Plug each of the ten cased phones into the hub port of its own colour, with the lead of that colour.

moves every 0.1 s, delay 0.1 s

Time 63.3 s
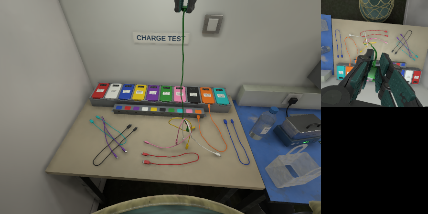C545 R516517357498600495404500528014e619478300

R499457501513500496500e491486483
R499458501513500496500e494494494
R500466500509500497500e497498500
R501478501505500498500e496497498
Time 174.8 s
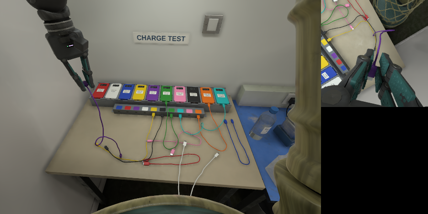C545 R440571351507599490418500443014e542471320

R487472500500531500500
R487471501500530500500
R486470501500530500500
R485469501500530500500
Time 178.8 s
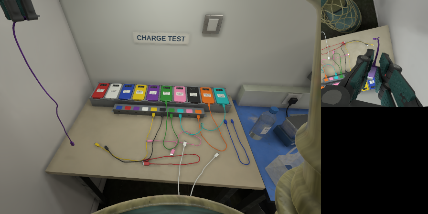C545 R419524353493599490417500555014e522459291

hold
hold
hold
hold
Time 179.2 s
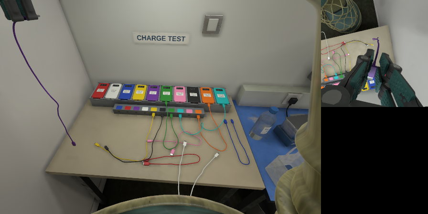C545 R419524353493599490417500555014e522459291

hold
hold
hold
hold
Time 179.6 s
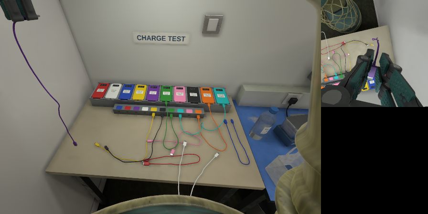C545 R419524353493599490417500555014e522459291

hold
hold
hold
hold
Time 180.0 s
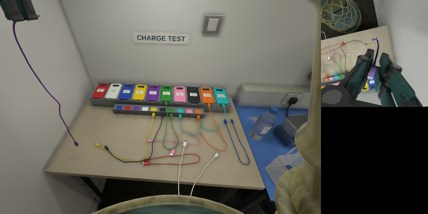C545 R419524353493599490417500555014e522459291

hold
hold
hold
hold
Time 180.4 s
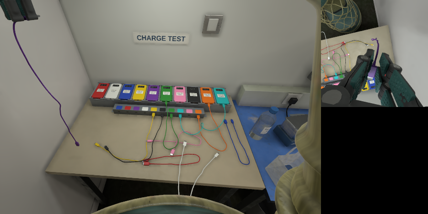C545 R419524353493599490417500555014e522459291

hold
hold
R498509500
R496520500500499500500
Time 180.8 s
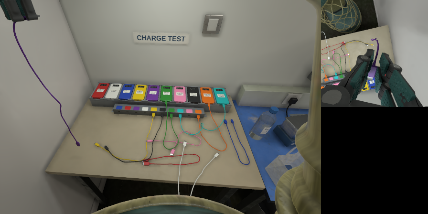C545 R419524353493599490417500555014e522459291

R494534501
R493544502e498508518
R493550503e501512528
R496552505500500500500e498512523
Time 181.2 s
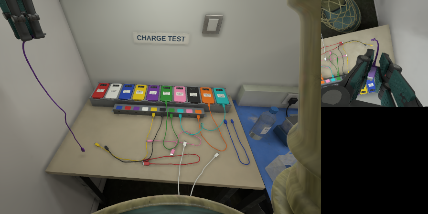C545 R416541354494599490416500554014e520463299

R502552508e495510517
R508550511501500500500e497509516
R515546516e502508517
R523543521e506508519
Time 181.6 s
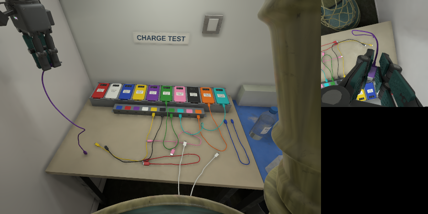C545 R418563358494599490416500554014e519467307

R527540523e509508519
R529538523501500499500e510509519
R529537524
R529537524501499500500
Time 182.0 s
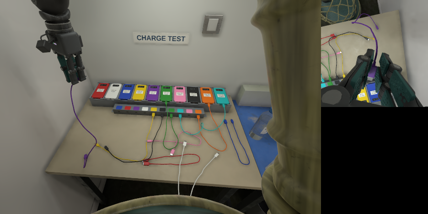C545 R428579367494599490416500554014e522470313

R529538524501497500500
R529537524501495499500e506512519
R528539523501492499500e505515521
R526540522501489500500e507518524
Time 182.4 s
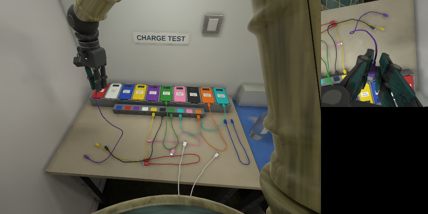C545 R442598379495599491413500549014e527477325

R524542520500486500500e509521528
R523544519500484499500e509524530
R520546517501483499500e507526529
R518547515501484500500
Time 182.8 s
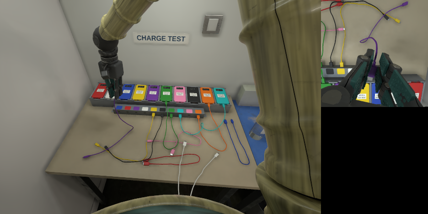C545 R451614387497599490405500532014e530485335

R518548514501486500500
R517548513501488500500
R514549512501493500500e499530523
R512550511501497500500
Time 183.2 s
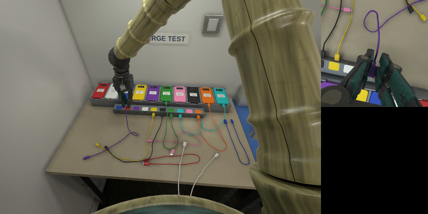C545 R460638394499600490400500509014e532501349

R509549508
R506546506
R502536503
R500524502
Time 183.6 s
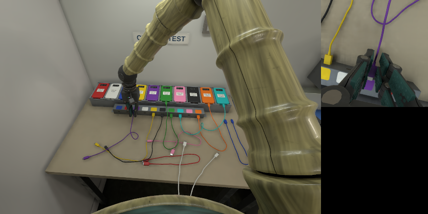C545 R464659397499600491400500508014e528513356

R500511503
R500503503e502505503
R500500502
hold
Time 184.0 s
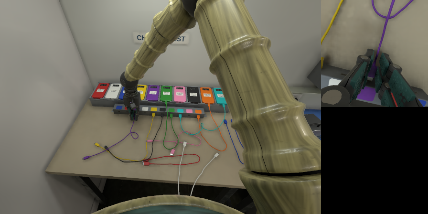C545 R464664399499600491400500508014e527515357

R500499500
hold
hold
hold
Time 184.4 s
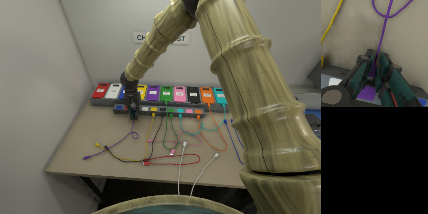C545 R464664399499600491400500508014e527515357

hold
R499500500
R499500501
R500500502
R500500504
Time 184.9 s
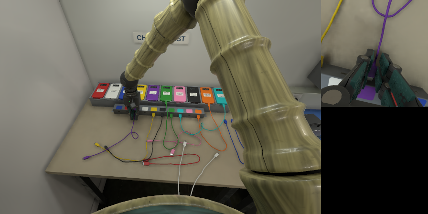C545 R464664399499600491400500508014e527516358

R501500505
R501500508
R501500510
hold
